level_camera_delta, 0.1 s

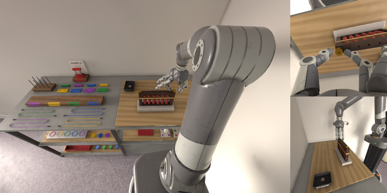R 205 560 550, 0 100 0, -98 0 22, 34, tips 0 -30 176, 30 124 157, 0 27 178, -30 124 157. Base. Camera 774, 0 76 65, 100 0 0

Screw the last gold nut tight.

R500501500500451500491t500505500i500499501m500495500r500499500 B500500500
